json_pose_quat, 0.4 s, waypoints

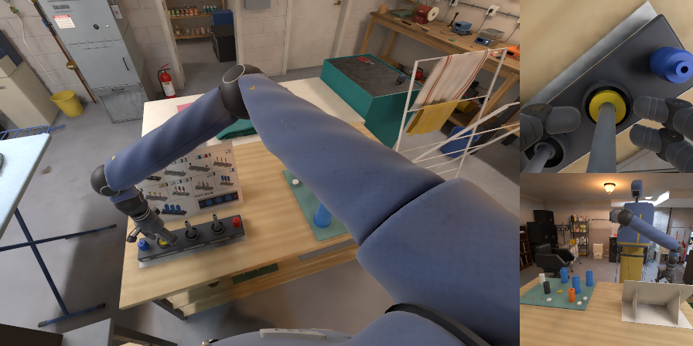R 572 298 73, 0 -6 -100, 57 82 -5, 47, tips 0 -36 158, 15 34 160, -15 34 161. Head -9 48. Camera 136 -12 879, 66 -11 -74, -16 -99 0
{"arm": {"position": [0.572, 0.298, 0.073], "rotation": [0.009, 0.301, 0.953, -0.028], "gripper": 0.047, "thumb": [0.000, -0.036, 0.158], "index": [0.015, 0.034, 0.160], "middle": [-0.015, 0.034, 0.161]}, "head": [-0.161, 0.835]}

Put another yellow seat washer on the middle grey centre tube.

{"arm": {"position": [0.576, 0.283, 0.158], "rotation": [0.005, 0.302, 0.953, -0.024], "index": [0.015, 0.035, 0.160], "middle": [-0.015, 0.034, 0.160]}, "head": [-0.160, 0.833]}
